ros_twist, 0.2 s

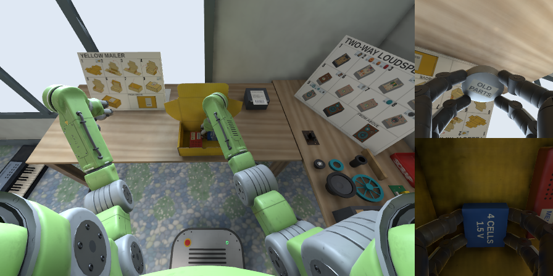R 592 -27 23, 19 0 -98, -3 100 0, 47, tips 18 -29 146, 18 34 146, -18 33 146, -18 -30 146. L 584 465 183, 55 29 -78, -47 88 0, 36, tips 19 24 145, 18 -28 146, -18 -25 146, -18 22 146. Base. Head 0 55. Camera 106 2 688, 57 0 -82, 0 -100 0

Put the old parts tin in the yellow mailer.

right_twist: {linear: {x: 0.001, y: -0.001, z: -0.009}, angular: {x: 0.00, y: 0.00, z: 0.00}}
right_gripper: {position: 0.032}
right_thumb: {thumb_x: 0.000, thumb_y: 0.000, thumb_z: 0.000}
right_index: {index_x: 0.000, index_y: 0.000, index_z: 0.000}
right_middle: {middle_x: 0.000, middle_y: 0.000, middle_z: 0.000}
right_ring: {ring_x: 0.000, ring_y: 0.000, ring_z: 0.000}
left_twist: {linear: {x: 0.000, y: 0.000, z: 0.000}, angular: {x: 0.00, y: 0.00, z: 0.00}}
left_gripper: {position: 0.021}
left_thumb: {thumb_x: 0.000, thumb_y: 0.000, thumb_z: 0.000}
left_index: {index_x: 0.000, index_y: 0.000, index_z: 0.000}
left_middle: {middle_x: 0.000, middle_y: 0.000, middle_z: 0.000}
left_ring: {ring_x: 0.000, ring_y: 0.000, ring_z: 0.000}
cmd_vel: {linear: {x: 0.000, y: 0.000}, angular: {z: 0.00}}
head: {pan: 0.00, tilt: 0.00}
